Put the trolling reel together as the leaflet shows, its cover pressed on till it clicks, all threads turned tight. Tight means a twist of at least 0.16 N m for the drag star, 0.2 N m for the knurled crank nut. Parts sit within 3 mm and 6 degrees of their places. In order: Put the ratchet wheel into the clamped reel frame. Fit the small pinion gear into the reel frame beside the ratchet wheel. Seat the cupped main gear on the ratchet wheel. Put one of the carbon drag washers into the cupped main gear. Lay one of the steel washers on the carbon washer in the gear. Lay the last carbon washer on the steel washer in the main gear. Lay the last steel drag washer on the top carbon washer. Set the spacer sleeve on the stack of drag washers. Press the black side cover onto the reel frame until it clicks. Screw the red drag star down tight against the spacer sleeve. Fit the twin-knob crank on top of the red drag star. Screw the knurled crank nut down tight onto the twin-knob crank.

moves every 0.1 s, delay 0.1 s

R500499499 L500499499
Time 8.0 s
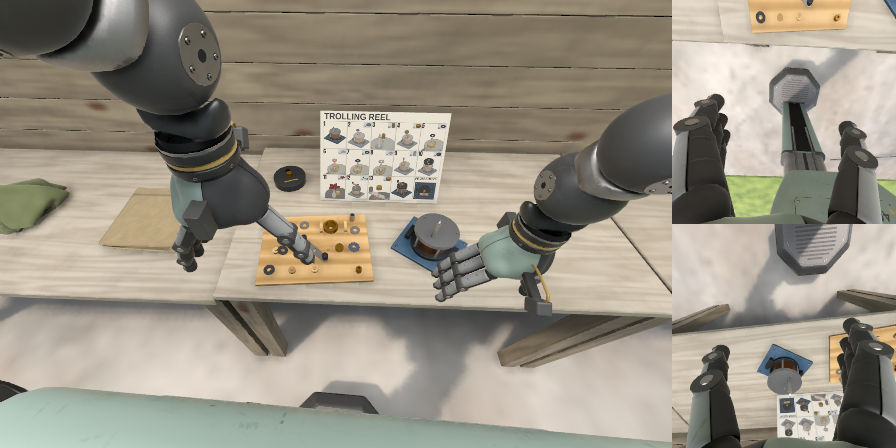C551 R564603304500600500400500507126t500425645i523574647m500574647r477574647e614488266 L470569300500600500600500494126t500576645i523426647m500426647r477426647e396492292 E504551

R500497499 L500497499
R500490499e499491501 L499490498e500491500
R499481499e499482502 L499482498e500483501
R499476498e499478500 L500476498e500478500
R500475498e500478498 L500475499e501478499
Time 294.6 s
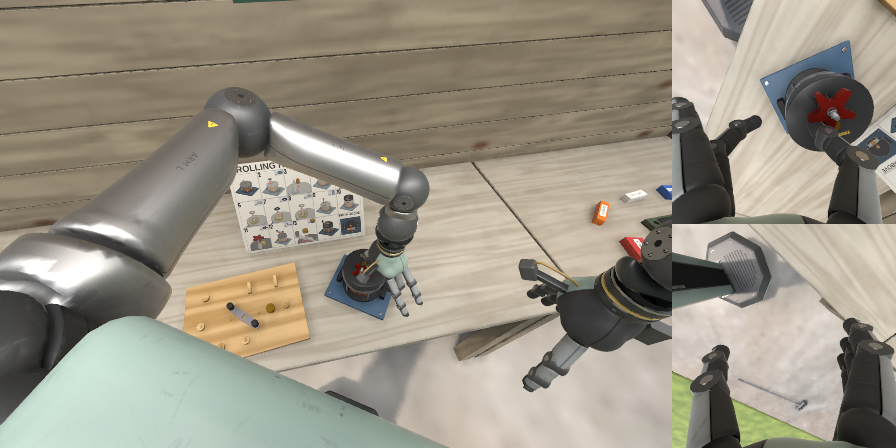C551 R580604283499600499557501582126t500425645i523574647m500574647r477574647e630505235 L527650333500600499437500577053t500537644i523400632m500466647r477398629e462549343 E520551

L499499497501499500500
L499499493501498500500
L497499490500497500500
L494499487500496500500
L490499487500495500500
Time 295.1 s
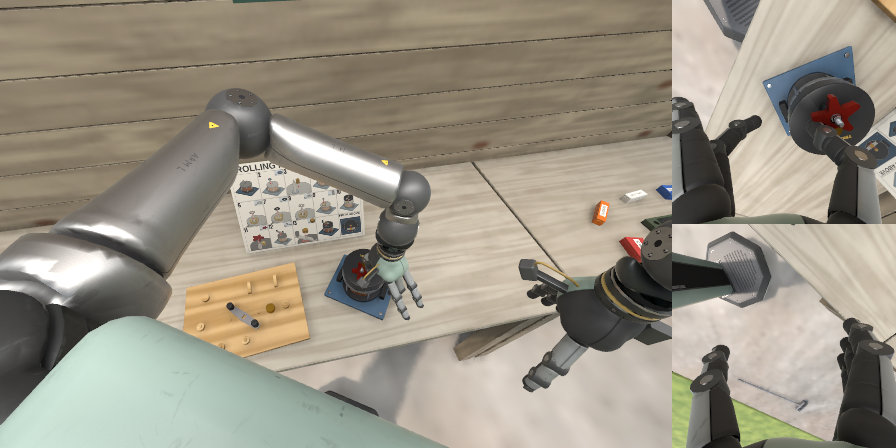C551 R580604283499600499557501582126t500425645i523574647m500574647r477574647e630505235 L527650330499600500434499575052t500536645i523400632m500466647r477398629e462550343 E520551

L484500489500495500500
L480500495500494499500t500501500
L478499503500494500500t500502501
L481499511500494500500t500503501e483496502
L486500518500494500500t500504501
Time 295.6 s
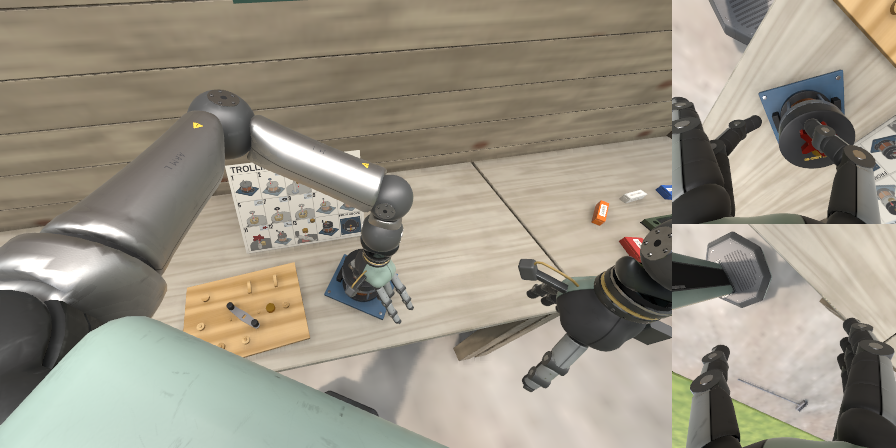C551 R580604283499600500557501582126t500425645i523574647m500574647r477574647e630506236 L519650328499600500427499568050t500533645i523400632m500466647r477398629e455551345 E520551

L495500521500494500500
L503500522500494500500t500505500
L510499520500494500500
L517499514500494500500
L521499506500495499500
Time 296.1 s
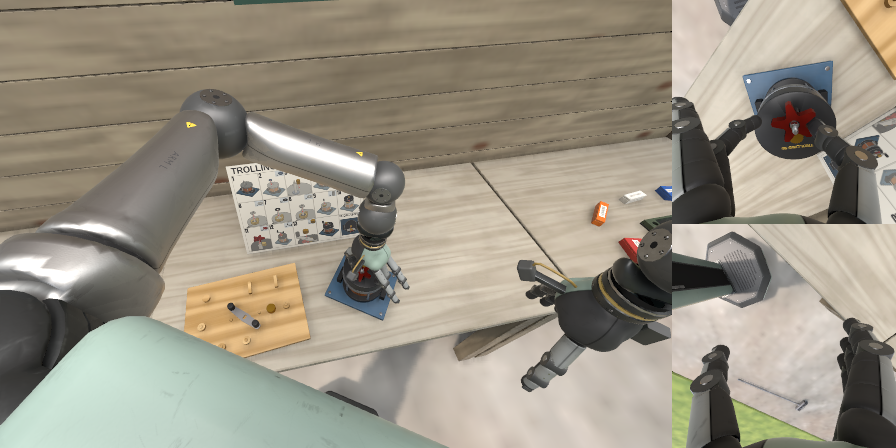C551 R580605283500600499557501582126t500425645i523574647m500574647r477574647e631506236 L519651338499600500419499559055t500538645i523400632m500466647r477398629e453550345 E520551

L522499499500495499500
L519499491500494500500
L514499484500494500500t500497500
L507499480500494500500t500496500e512499498
L497500477500494500500t500495500e505491499
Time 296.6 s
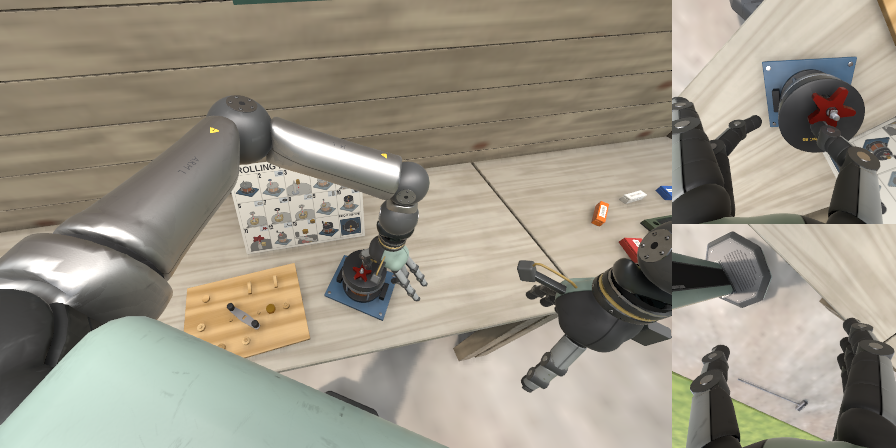C551 R580605283499600499557501582126t500425645i523574647m500574647r477574647e630506236 L529651336500600499414500550057t500540645i523400632m500466647r477398629e462552343 E520551

L488499480500494500500e498492501
L481499485500494500500t500498500e491497503
L478500494500494500500
L477500503500494500500
L481500509500494500500t500502500
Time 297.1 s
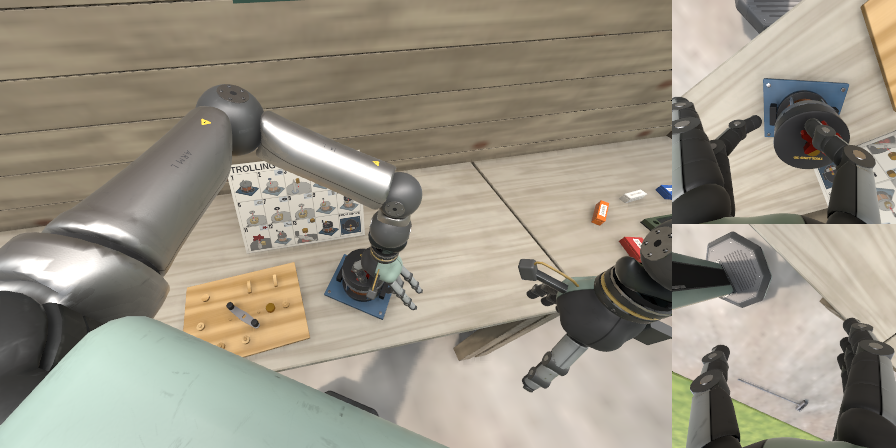C551 R579604283499600499557501582126t500425645i523574647m500574647r477574647e630505236 L523650329500600500409500541050t500534645i523400632m500466647r477398629e459548344 E520551

L486500513500494500500t500503500
L491499514500496500500t500504500
L495499512500497500500t500504500
L498499508t500497500i500497497m500504500
L498499504t500495500m500505500
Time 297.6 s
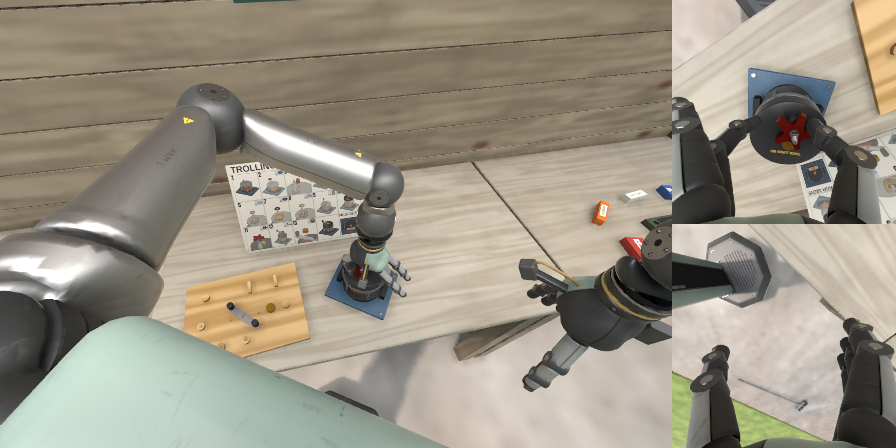C551 R580604283499600499557501582126t500425645i523574647m500574647r477574647e631505236 L518650336500600500406500533052t500536645i523400632m500466647r477398629e452548345 E520551

L497499501t500495500m500505500
L497500500t500495500i500497497m500505500
L497500500t500495500m500505500
L496499500t500495500m500505500
L496499500t500495500m500505500
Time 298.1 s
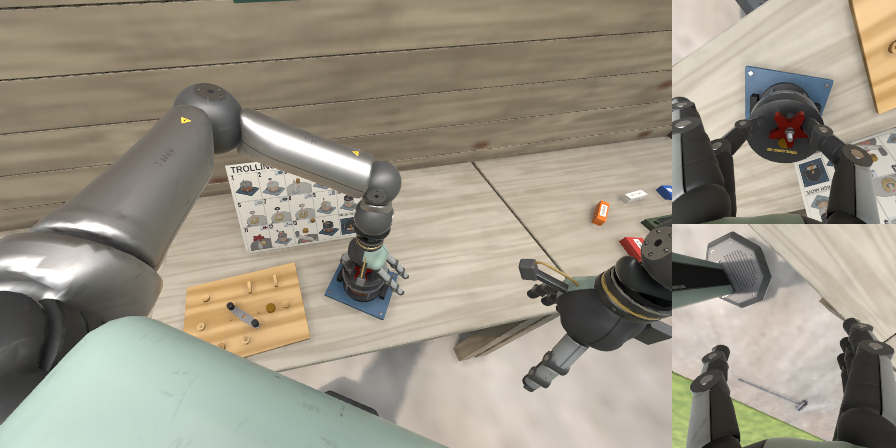C551 R580604283500600499557501582126t500425645i523574647m500574647r477574647e631505236 L516650336500600500406500533040t500531645i523401632m500473647r477398629e451548345 E520551

L497500501t500495500m500505500
L497500500t500495500m500505500
L496499500t500495500m500505500
L497499500t500495500m500505500
Lt500495500m500501500
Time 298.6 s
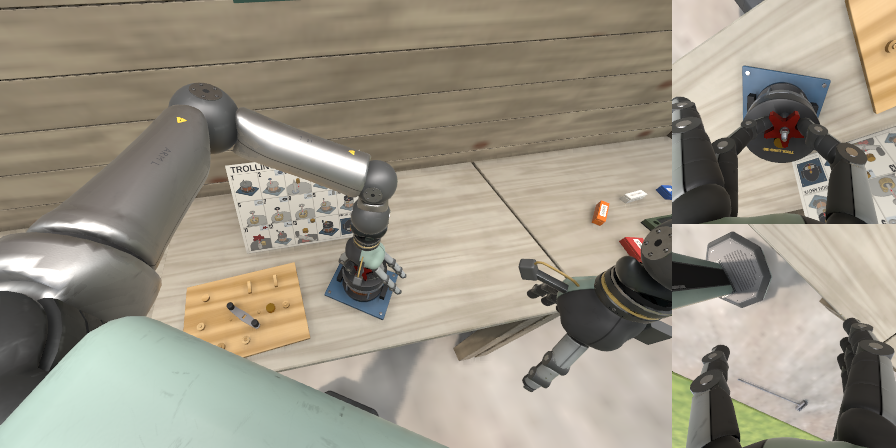C551 R580604283499600499557501582126t500425645i523574647m500574647r477574647e631505236 L515650337500600500406500533028t500525645i523401632m500479647r477398629e450548345 E520551

Lt500495500
Lt500495500
Lt500494499
Lt500494499
Lt500496499m500506498
L499499500500507500500t500491497i500499499m500516495r500503503
L499499500500520500500t500485494i500502502m500525490r500506505
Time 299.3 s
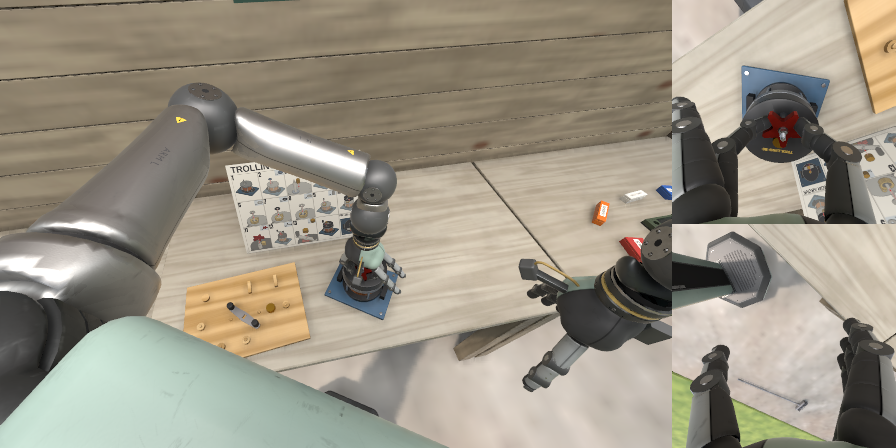C551 R580604283500600499557501582126t500425645i523574647m500574647r477574647e631505236 L515650337500600500406500534024t500521645i523401632m500479647r477398629e450548345 E520551

L498500500500534500500i500505504m500522491r500506505e502491501
L497499501500545500500t500490496i500506505m500513495r500506505
L497499501500548500500t500491497i500506504m500511496r500506505
L498499501500545499500i500505503r500507505
L499499501500537499500t500490496i500503502m500514495r500507505e504490499
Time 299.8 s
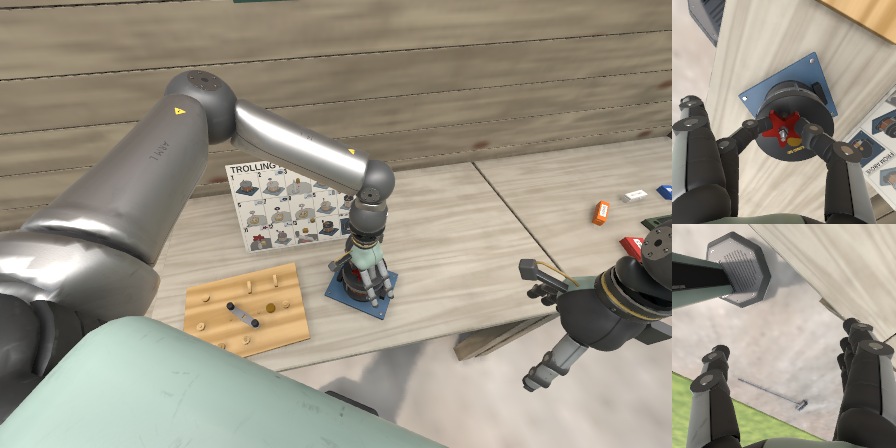C551 R580604283500600499557501582126t500425645i523574647m500574647r477574647e631505236 L514651338499600500451500587022t500520645i523410639m500481647r477406636e450544345 E520551

L499499501500529500500t500491497m500512496r500507504
L499499500500523500500t500492497i500498499m500511496r500507504
L500499500500521500500r500506504
L500499500501520500500r500506503
L500499500501521500500t500491497m500512496
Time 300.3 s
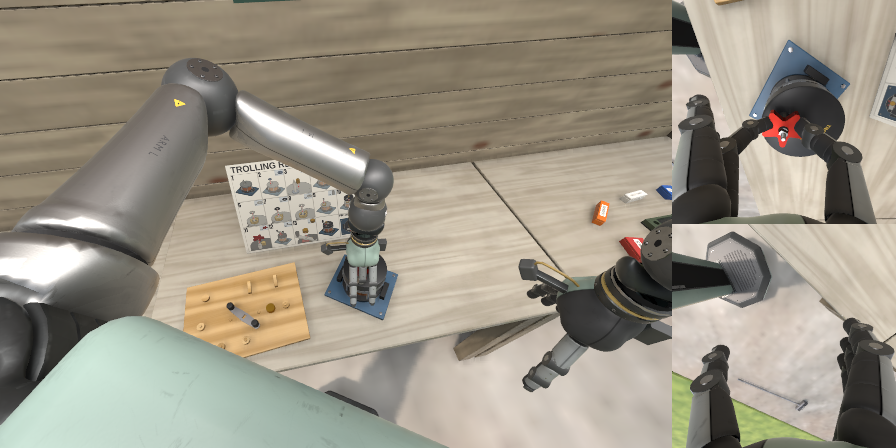C551 R580604283500600499557501582126t500425645i523574647m500574647r477574647e631505235 L514651339499600500499500600022t500520645i523412641m500481646r477415642e452540344 E520551

L500499500500521500500t500490496m500514495r500502501
L500499500500521500500t500488496m500517494r500503501
L500499500500521499500t500486495m500519493
L500499500500521499500t500485494m500521491e503494499
L500499500500518500500t500483493m500523490r500502501
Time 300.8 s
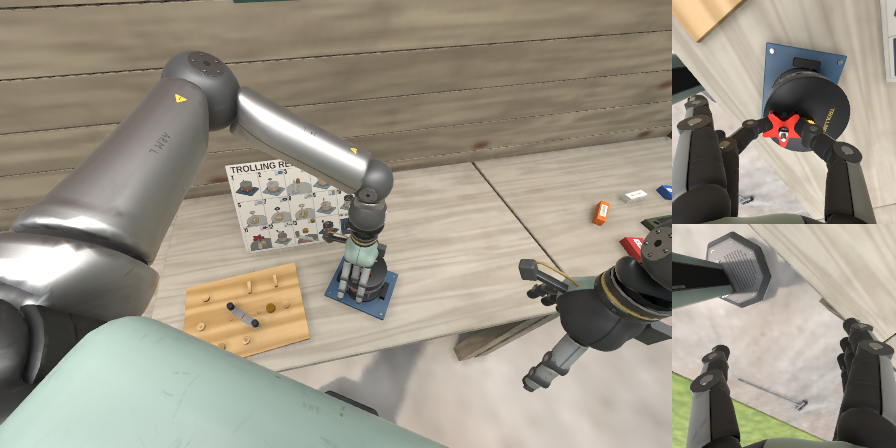C551 R580604283500600499557501582126t500425645i523574647m500574647r477574647e631505235 L514651339500600500537500593021t500520645i523412641m500481646r477421645e453538344 E520551

L500499499500513500500
L500499499500509500500t500484494
L499499499500496500500
hold
hold
